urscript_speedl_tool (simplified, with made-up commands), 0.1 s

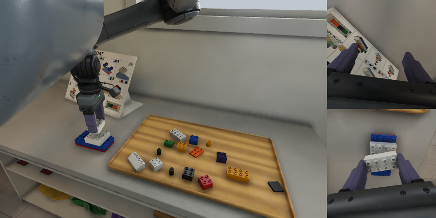R -230 355 541, 0 100 0, -6 0 -100, 62. L -393 242 752, 0 100 0, -99 0 -11, 94. Base. Camera 451, 1 47 88, 100 -2 0

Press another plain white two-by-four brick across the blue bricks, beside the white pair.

right: speedl(in_tool([-0.131, -0.012, 0.017, 0.00, 0.02, 0.62]), a=5)
right: rq_move(121)
left: speedl(in_tool([0.000, 0.000, 0.000, 0.00, 0.00, 0.00]), a=5)
left: rq_move(0)
set_base([0.000, 0.000, 0.00])
